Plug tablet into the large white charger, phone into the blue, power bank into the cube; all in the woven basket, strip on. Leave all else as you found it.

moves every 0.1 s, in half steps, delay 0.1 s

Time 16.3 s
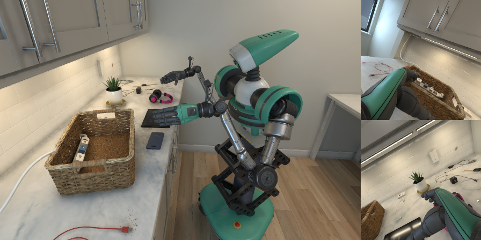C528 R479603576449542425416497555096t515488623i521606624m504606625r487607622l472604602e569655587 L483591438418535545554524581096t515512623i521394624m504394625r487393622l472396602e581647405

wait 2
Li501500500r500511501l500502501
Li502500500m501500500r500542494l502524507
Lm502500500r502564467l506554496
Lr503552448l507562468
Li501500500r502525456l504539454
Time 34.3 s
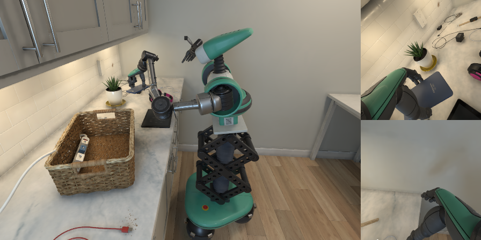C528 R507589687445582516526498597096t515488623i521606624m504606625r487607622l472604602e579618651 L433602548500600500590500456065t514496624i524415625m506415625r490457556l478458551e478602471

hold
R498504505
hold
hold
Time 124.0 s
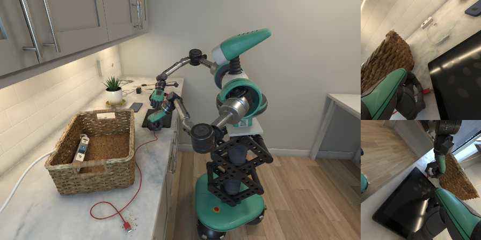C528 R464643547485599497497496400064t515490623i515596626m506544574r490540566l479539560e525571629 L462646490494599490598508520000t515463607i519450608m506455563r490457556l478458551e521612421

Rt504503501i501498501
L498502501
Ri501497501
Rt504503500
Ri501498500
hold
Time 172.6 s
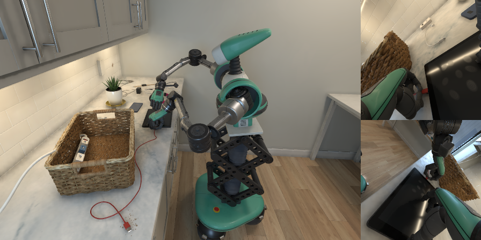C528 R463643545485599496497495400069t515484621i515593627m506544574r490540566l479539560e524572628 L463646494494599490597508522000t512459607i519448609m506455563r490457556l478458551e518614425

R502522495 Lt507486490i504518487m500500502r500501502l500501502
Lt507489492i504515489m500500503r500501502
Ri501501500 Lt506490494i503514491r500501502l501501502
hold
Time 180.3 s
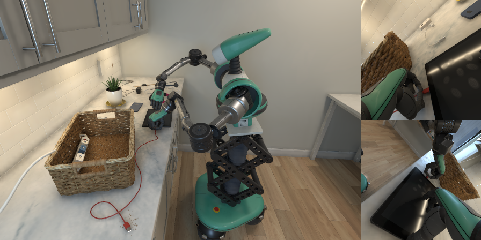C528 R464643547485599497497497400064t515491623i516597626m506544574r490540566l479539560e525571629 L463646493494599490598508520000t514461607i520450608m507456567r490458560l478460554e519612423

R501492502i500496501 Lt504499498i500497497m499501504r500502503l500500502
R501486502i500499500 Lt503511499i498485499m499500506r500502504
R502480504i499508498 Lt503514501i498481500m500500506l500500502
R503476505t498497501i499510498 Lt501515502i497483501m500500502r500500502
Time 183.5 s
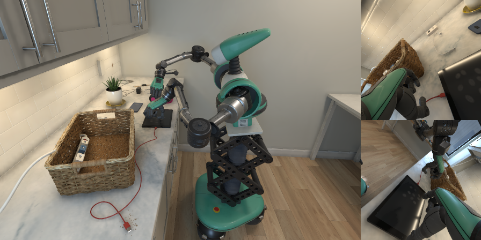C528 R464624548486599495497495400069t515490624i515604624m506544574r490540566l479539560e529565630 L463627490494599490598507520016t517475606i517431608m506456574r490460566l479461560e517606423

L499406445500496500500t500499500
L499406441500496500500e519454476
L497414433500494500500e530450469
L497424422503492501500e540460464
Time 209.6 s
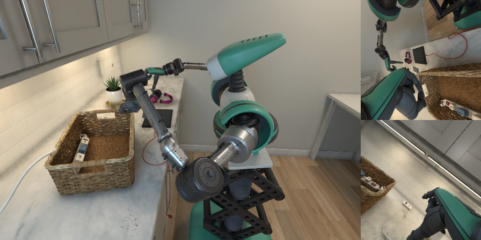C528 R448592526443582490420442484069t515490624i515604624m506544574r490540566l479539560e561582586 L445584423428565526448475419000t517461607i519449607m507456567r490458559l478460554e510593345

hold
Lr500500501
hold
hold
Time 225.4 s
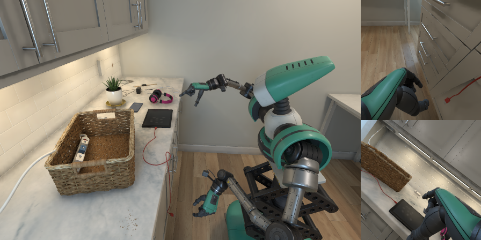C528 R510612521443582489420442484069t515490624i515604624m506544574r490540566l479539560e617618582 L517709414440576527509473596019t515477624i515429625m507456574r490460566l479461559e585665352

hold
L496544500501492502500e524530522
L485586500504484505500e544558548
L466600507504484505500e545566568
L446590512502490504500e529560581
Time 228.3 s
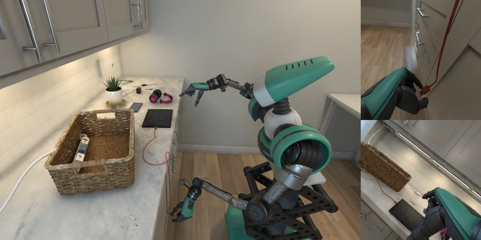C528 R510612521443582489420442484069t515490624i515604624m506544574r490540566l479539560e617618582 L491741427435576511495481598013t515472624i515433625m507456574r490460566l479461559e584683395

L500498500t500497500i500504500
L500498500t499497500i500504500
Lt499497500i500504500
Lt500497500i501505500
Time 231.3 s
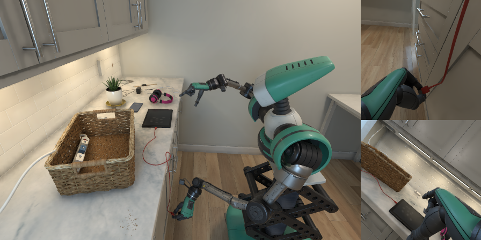C528 R510612521443582489420442484069t515490624i515604624m506544574r490540566l479539560e617618582 L491741427435576511494481598000t515461623i517450625m507455563r490457556l478459551e584683395

Lt500498499i500502499
Lt500501500i500499500
Lt500501500i500499500
Lt500501500i500498500
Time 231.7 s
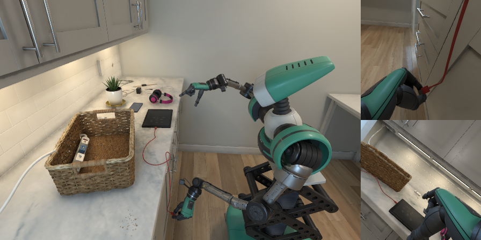C528 R510612521443582489420442484069t515490624i515604624m506544574r490540566l479539560e617618582 L491741427435576511494481598000t515463624i517449625m507455563r490457556l478459551e584683395

Lt500502500i500497500
Lt500507500i499491500m500500502r500501502l500501501
Lt500509500i498488500m500502504r500501504l500501503
Lt500507501i498489501m500501507l500501503
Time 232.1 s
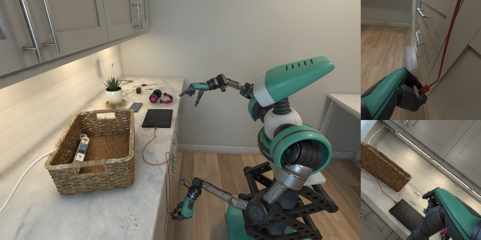C528 R510612521443582489420442484069t515490624i515604624m506544574r490540566l479539560e617618582 L491741427435576511494481598002t515467624i516443625m507455564r490458557l478459552e584683395

Lm500500504r500501506l501501505
Lm500500502l500501503
Lm499500502r500501505l500500503
Lr500500502l500500502
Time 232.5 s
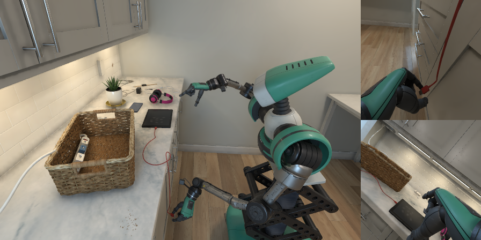C528 R510612521443582489420442484069t515490624i515604624m506544574r490540566l479539560e617618582 L491741427435576511494481598011t515472625i515434626m507457569r490460564l478460557e584683395

Lm500500502r500500502
Lm500500502
Lm500500502l501500501
Lm500500502
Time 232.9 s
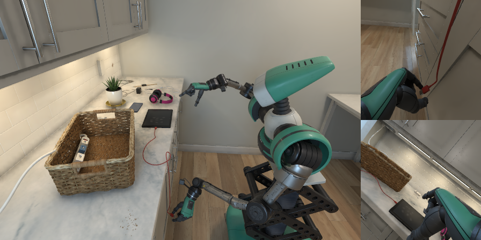C528 R510612521443582489420442484069t515490624i515604624m506544574r490540566l479539560e617618582 L491741427435576511494481598011t515472625i515434626m506457572r490460566l478460558e584683395

Lm500500502
Lm500500502l500501501
L502498499
L504496500
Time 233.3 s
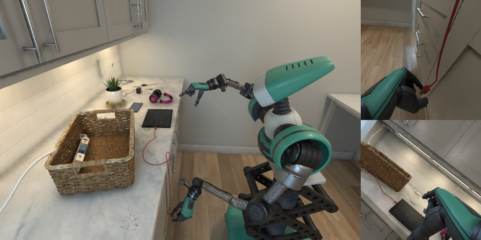C528 R510612521443582489420442484069t515490624i515604624m506544574r490540566l479539560e617618582 L491741427435576511494481598011t515472625i515434626m506457574r490460566l479461559e584683395

L506494499
hold
hold
hold
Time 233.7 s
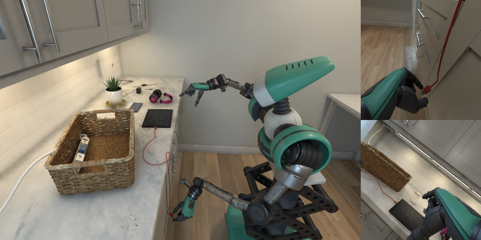C528 R511612521443582489420442484069t515490624i515604624m506544574r490540566l479539560e617618582 L492740427435576511494481598011t515472625i515434626m506457574r490460566l479461560e585683395

L501500497
L503498497
hold
hold
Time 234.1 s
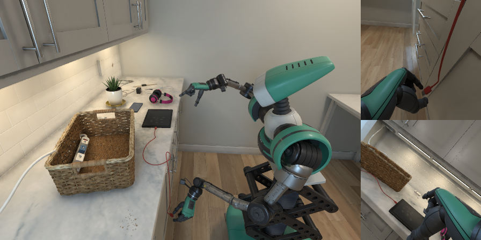C528 R510612521443582489420442484069t515490624i515604624m506544574r490540566l479539560e617618582 L492740427435576511494481598011t515472625i515434626m506457574r490460566l479461560e585683394

hold
Lt501494500i501506500
hold
Lt500494500i500506500
Lt500494500i501506500
Lt500495500i501506500
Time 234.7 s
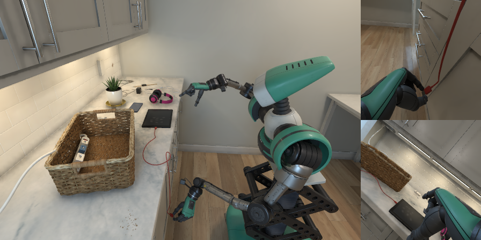C528 R510612521443582489420442484069t515490624i515604624m506544574r490540566l479539560e617618582 L492740427435576511494481598003t515466625i516440626m506457574r490460566l479461560e585683394

Lt500498499i500503499
Lt501493497i501507497m500500499r500500499l500499499
Lt501486495i502514495m500500497r500500497l501500497
Lt501485495i502514495l501500497
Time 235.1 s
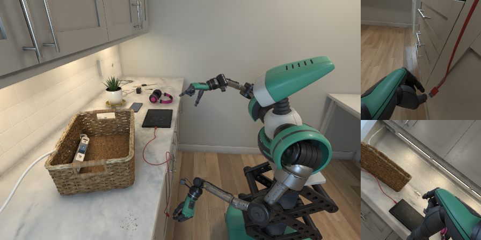C528 R510612521443582489420442484069t515490624i515604624m506544574r490540566l479539560e617618582 L492740427435576511494481598000t515462624i516445625m506457574r490460566l479461559e585683394

Lt499503502i499497502m500500501r500500501l500500501
Lt500500501i500501501
Lt500498501
Lt500498499
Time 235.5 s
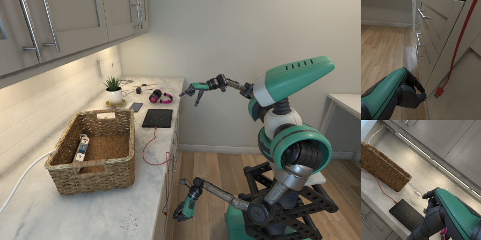C528 R510612521443582489420442484069t515490624i515604624m506544574r490540566l479539560e617618582 L492740427435576511494481598000t515460624i516447626m506457574r490460565l478461559e585683394

Lt501491497i502509497m500500499r500500499l501500499
Lt500493498i501507498m500500497r500500497l501500497
Lt500495499i500505498
Li500505498m500500497r500500497l500500497
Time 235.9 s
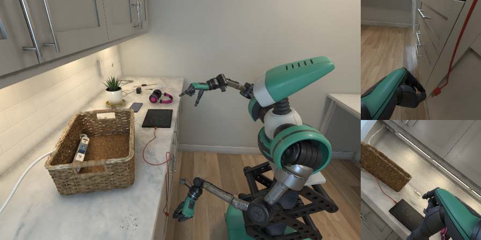C528 R510612521443582489420442484069t515490624i515604624m506544574r490540566l479539560e617618582 L492740427435576511494481598000t515459624i517448626m506457572r490460564l479461558e585683394

Lm500500497r500499498l500499498
Lt500497499i500499500m500500499r500499499l500499500
Lm500500502r500500502l500500502
Lm500500504r500501503l500501503
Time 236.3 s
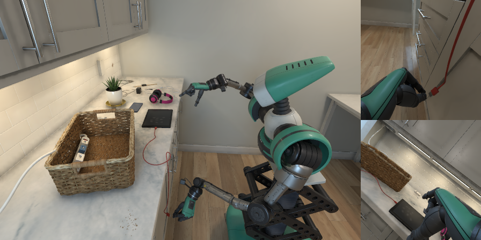C528 R510612521443582489420442484069t515490624i515604624m506544574r490540566l479539560e617618582 L492740427435576511494481598000t514461625i517450625m506457569r490459561l479460555e585683394

Lr500501503
Ll500500502
Lm500500501r500500501
hold
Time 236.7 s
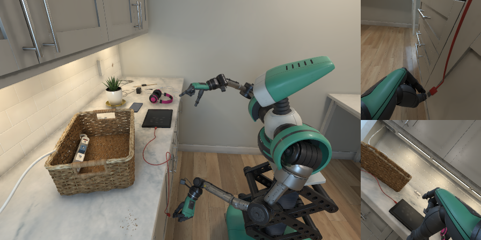C528 R510612521443582489420442484069t515490624i515604624m506544574r490540566l479539560e617618582 L492740427435576511494481598000t514461625i517450625m506457573r490460565l479461558e585683394

hold
Lr500500501
Li500498500
Lt500497499
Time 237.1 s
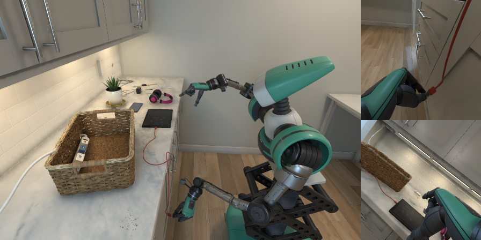C528 R510612521443582489420442484069t515490624i515604624m506544574r490540566l479539560e617618582 L492740427435576511494481598000t514461625i517450625m506457573r490460566l478461559e585683394

hold
hold
Lt500496499i500499500
hold
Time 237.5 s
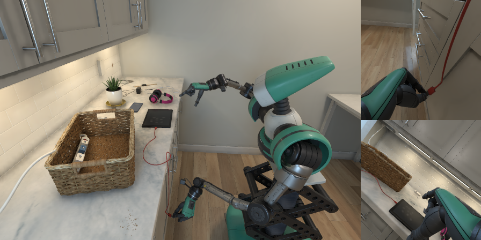C528 R510612521443582489420442484069t515490624i515604624m506544574r490540566l479539560e617618582 L492740427435576511494481598000t514461625i517450625m506457574r490460566l478461559e585683394

hold
hold
Lt500497499
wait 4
Lt500496499
hold
hold
Lt500497499
hold
Li500498500
Li500499500
Lt500496499r500500499
hold
hold
Lt500497499
Li500498500
hold
hold
Lt500496499i500499500
hold
hold
hold
Lt500497499i500498500
hold
hold
Li500499500
Lt500496499
hold
hold
Lt500497499
Li500498500
hold
hold
Lt500496499i500499500
Ll500500499
Lm500500499
Lt500497499
Li500498500
hold
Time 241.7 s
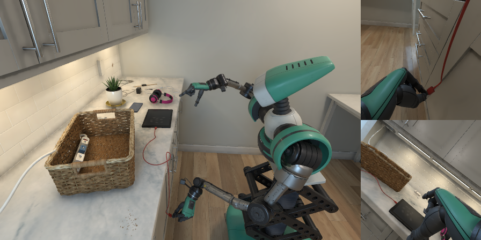C528 R510612521443582489420442484069t515490624i515604624m506544574r490540566l479539560e617618582 L492740427435576511494481598000t514461625i518450625m506457573r491460565l478461558e585683394

hold
Lt500496499
L502498499t500497499
L505492497t500505500i499490502m500500501l501500501
L510486498t500515500i498480502r500500501
L512484497t500519500i498476501m500500502
L512488497502500504500i498483499
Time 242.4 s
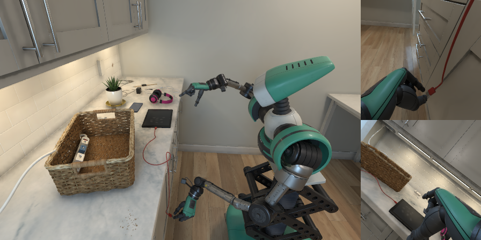C528 R510612521443582489420442484069t515490624i515604624m506544574r490540566l479539560e617618582 L494738426435576511495481598012t514473625i516434628m506457574r491460566l479461559e587684393

L508494494509504509500t500507499i499492498
L507500492516508515500e538506467
L507500490517510518500e548508471
L504500489519514518500i500501500e554508475
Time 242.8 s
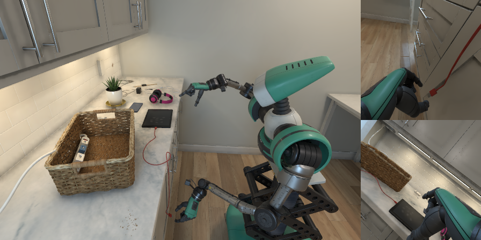C528 R510612521443582489420442484069t515490624i515604624m506544574r490540566l479539560e617618582 L495737425431569519500474596023t514480624i516426626m506457575r491460566l479461559e591685389

L503500488524520513500e554504468
L500500485527524510500t501499501e550498461
L497500484526526508500e541494461
L497500484526526508500e536494463
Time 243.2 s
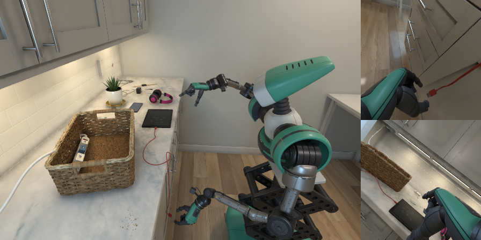C528 R511612521443582489420442484069t515490624i515604624m506544574r490540566l479539560e617618582 L495737424429558541517458589022t515479624i516427626m506457575r491460566l479461559e602685382

L495502485526526508500t500499500e525490460
L492504488526528508500
L490506489526528508500
L491508491526528508500
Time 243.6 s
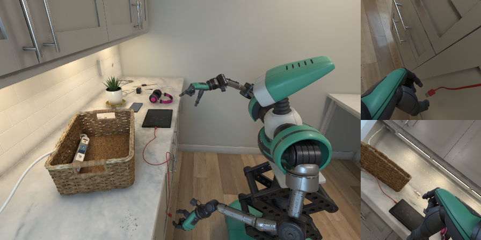C528 R511612521443582489420442484069t515490624i515604624m506544574r490540566l479539560e617618582 L494737422438542566538443572021t515478624i516427626m506457575r491460566l479461559e606682371

L489508496526528508500
L488508499525526506500
L490512502525524506500
L489512505522522505500
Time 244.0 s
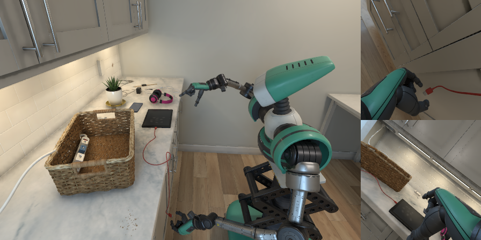C528 R511612521443582489420442484069t515490624i515604624m506544574r490540566l479539560e617618582 L492738422450525583554433552021t515478624i516427626m506457575r491460566l479461559e598676361

L490510507517520503500
L491506504510514502500
L494504505505506502500
L497502508
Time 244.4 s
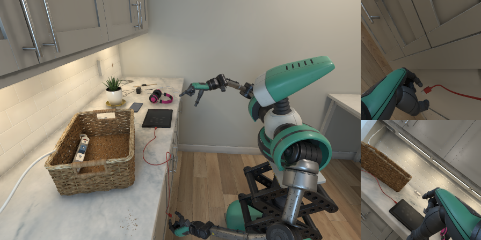C528 R510612521443582489420442484069t515490624i515604624m506544574r490540566l479539560e617618582 L490739424458515589560431540021t515478624i516427626m506457575r491460566l479461559e588670357

L500502509
L498500505
hold
hold
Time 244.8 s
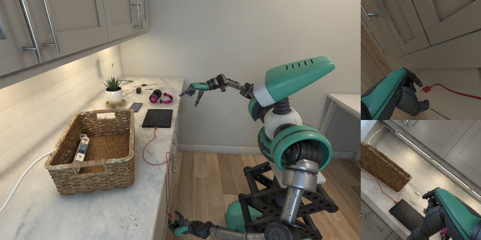C528 R510612521443582489420442484069t515490624i515604624m506544574r490540566l479539560e617618582 L490739425458515589560431540021t515478624i516427626m506457575r491460566l479461559e587671358

hold
L494500501t500498500i500502500
L487500501
L487500501t500494499i500507499m500500498r500500499l500500499
L492500502t499500500i500501500m500499500r499500500l500501500
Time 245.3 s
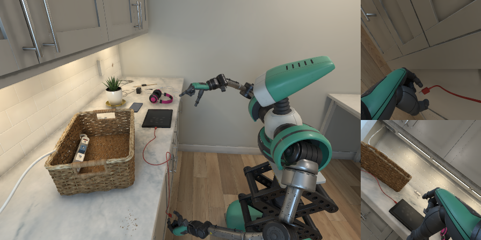C528 R510612521443582489420442484069t515490624i515604624m506544574r490540566l479539560e617618582 L488739425458515589560431540017t515476624i516430626m506457574r491460566l479461559e585670358

L496498502t500495499i500506499m500500499r500500499l500500499
L498498501t500500501i499500500m500500501r500500501l500500501
Lt501497499i500504499r500499500
L500500500t500501500i500499500r500500501
Lt500501500
hold
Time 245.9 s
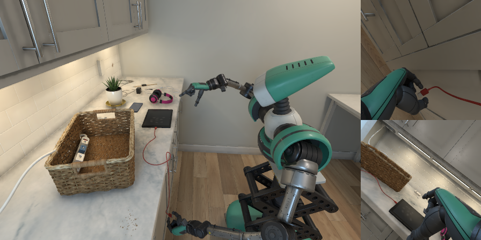C528 R510612521443582489420442484069t515490624i515604624m506544574r490540566l479539560e617618582 L487739425458515589560431540014t515474624i516433625m506457574r490460566l479461560e585670359

L500500500t500497501i500503501
L497502503t500496500
Lt500495500i500504500
Lt500495500i500507500
Lt500496500
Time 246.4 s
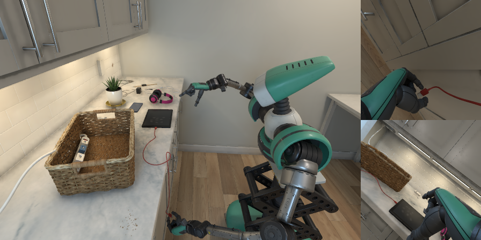C528 R510612521443582489420442484069t515490624i515604624m506544574r490540566l479539560e617618582 L487740426458515589560431540009t515471624i516435626m506457574r490460566l479461560e584671359

Lt500496500i500506500
Lt500495500i501507500
Li501507500
Lt500495500i501507499
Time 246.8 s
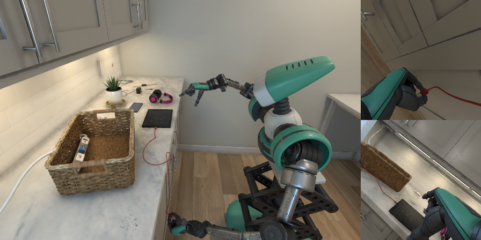C528 R510612521443582489420442484069t515490624i515604624m506544574r490540566l479539560e617618582 L487740426458515589560431540000t515465625i516443626m506457574r490460566l479461560e584671359

Lt500496499i501506498
Lt501489496i502511496m500500497r500500498l500500498
Lt502482493i503516493r500500497
Lt502482493i503516493m500500497l501500497
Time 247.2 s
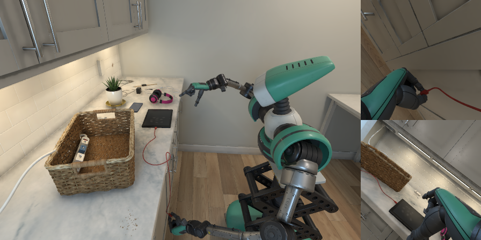C528 R510612521443582489420442484069t515490624i515604624m506544574r490540566l479539560e617618582 L487740426458515589560431540000t515464625i517446626m506457573r490460565l479461559e584671359

Lt502481493i503518492m500500497r500500497
Lm500500497r500500497l501499497
Lt502483494m500500497r500500497
Li503518493m500500497r500500497l500500498
